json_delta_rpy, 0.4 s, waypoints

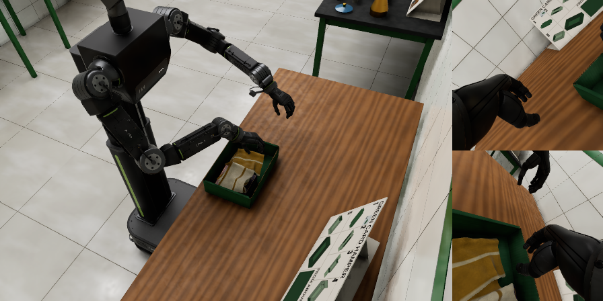R 478 104 925, 21 -2 -98, 69 72 13, 29, tips 12 19 104, 17 61 106, 3 60 105, -11 61 102, -23 63 92. L 521 310 962, 20 -4 -98, -96 16 -21, 34, tips 12 -16 105, 18 -63 106, 3 -62 106, -11 -63 102, -23 -65 91. Base. Camera 917 -799 2075, -35 56 -75, 88 47 -7

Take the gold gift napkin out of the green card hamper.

{"right": {"position": {"x": 8.0, "y": 5.3, "z": -19.0}, "rotation": {"roll": -7.2, "pitch": -1.2, "yaw": 28.4}, "thumb": {"thumb_x": -0.1, "thumb_y": -0.1, "thumb_z": 0.0}, "index": {"index_x": 0.0, "index_y": 0.1, "index_z": 0.0}, "middle": {"middle_x": 0.0, "middle_y": 0.6, "middle_z": 0.1}, "ring": {"ring_x": 0.0, "ring_y": -0.1, "ring_z": 0.0}, "little": {"little_x": 0.0, "little_y": -0.2, "little_z": 0.0}}, "left": {"position": {"x": 0.0, "y": 0.1, "z": 0.0}, "index": {"index_x": 0.0, "index_y": 0.3, "index_z": -0.2}, "middle": {"middle_x": 0.0, "middle_y": -0.1, "middle_z": 0.0}, "ring": {"ring_x": 0.0, "ring_y": -0.1, "ring_z": 0.0}, "little": {"little_x": -0.1, "little_y": 0.7, "little_z": 0.3}}, "base": {"forward": 0.0, "left": -0.1, "turn_left": 0.0}}
